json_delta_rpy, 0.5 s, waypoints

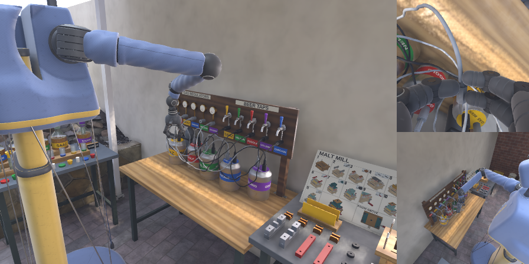R 685 -23 285, 14 12 -98, -64 77 1, 4, tips 0 -16 160, 15 8 161, -15 14 161. Base. Camera -212 -1355 845, 61 73 -31, 77 -64 2

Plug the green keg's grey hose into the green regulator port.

{"arm": {"position": {"x": 86.6, "y": -8.4, "z": 76.2}, "rotation": {"roll": -0.8, "pitch": -0.7, "yaw": -31.1}, "grip": 0.00, "thumb": {"thumb_x": 0.0, "thumb_y": 24.6, "thumb_z": -17.4}, "index": {"index_x": 0.0, "index_y": -20.7, "index_z": -13.8}, "middle": {"middle_x": 0.0, "middle_y": -21.2, "middle_z": -13.2}}, "base": {"forward": 0.2, "left": 0.0, "turn_left": 0.0}}
